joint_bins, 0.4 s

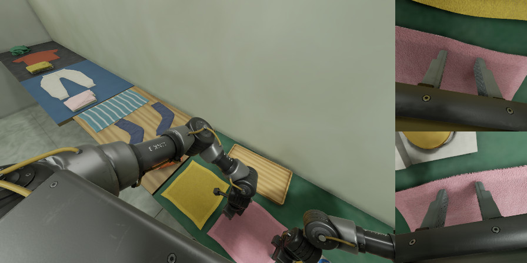R joints 57 35 -115 112 -56 -40 88, 296 -238 33, -1 0 -100, -95 31 1, 42. L joints 66 -10 -123 80 -58 -18 73, 364 -27 34, 0 0 -100, 95 -31 0, 42. Torso joints 921. Base. Head 25 48. Camera 122 32 815, 61 28 -75, 42 -91 0

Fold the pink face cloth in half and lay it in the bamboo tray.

124 127 127 120 136 129 118 96 118 129 134 117 127 123 116 96 128 128 128 128 128 128
